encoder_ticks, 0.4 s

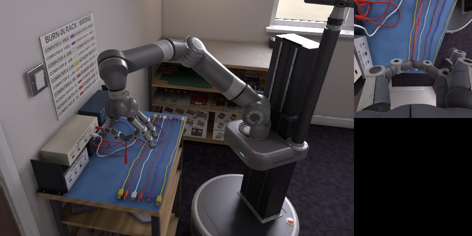R joints 40 51 80 74 -84 118 -161, 641 26 150, -9 5 -99, -88 46 11, 0, tips 0 -13 158, 30 95 176, 0 7 162, -30 95 176. Torso joints 533. Base. Camera 811 855 756, -34 -78 -52, -92 38 3
2503,2624,2958,2885,1092,3392,220,0,0,-13,158,30,95,176,0,7,162,-30,95,176,533,0,0,2048

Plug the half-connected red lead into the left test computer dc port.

2292,2672,2867,2683,1037,3470,217,1,0,-7,155,30,95,176,0,-4,156,-30,94,176,535,0,0,2048
